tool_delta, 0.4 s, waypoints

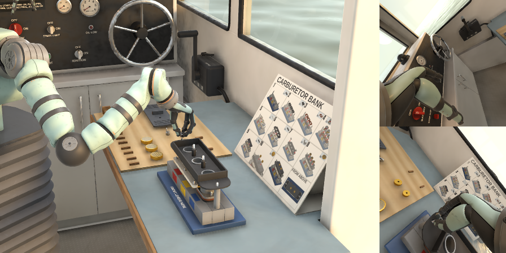R -23 638 1474, -1 100 -1, 88 1 47, 5, tips 13 29 104, 18 45 105, 4 49 106. L -669 403 2165, 0 100 0, -63 0 -78, 81, tips 13 10 103, 18 -89 104, 3 -89 105. Base. Camera 786, 0 39 92, 100 0 0

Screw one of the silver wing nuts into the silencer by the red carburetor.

R502501500500500500495t500511497i499495498m500494497 L500500500500500500500 B500500500
